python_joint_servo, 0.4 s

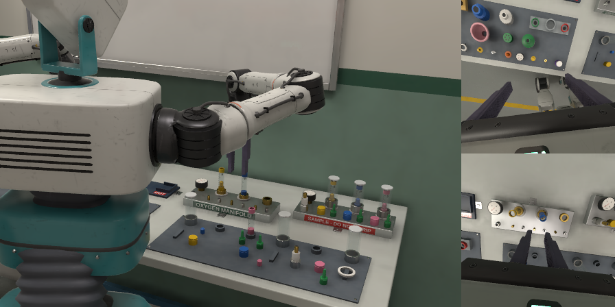R joints 101 44 -106 81 -81 83 -127, 538 -286 899, 1 -1 -100, -30 -95 0, 31. L joints 104 40 -83 117 -73 99 -101, 366 141 1008, 0 0 -100, 0 -100 0, 128. Torso joints 324. Base. Camera -821 -373 1435, 94 8 -34, 9 -100 3
right.servo_j([1.767, 0.770, -1.849, 1.422, -1.417, 1.453, -2.208])
right.gripper.move(0.031)
left.servo_j([1.818, 0.707, -1.446, 2.046, -1.269, 1.734, -1.766])
left.gripper.move(0.128)
torso.move(0.324)
base.move(0.000, 0.000, 0.000)

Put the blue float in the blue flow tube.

right.servo_j([1.776, 0.871, -1.903, 1.818, -1.485, 1.372, -1.915])
left.servo_j([1.819, 0.706, -1.445, 2.045, -1.267, 1.735, -1.766])
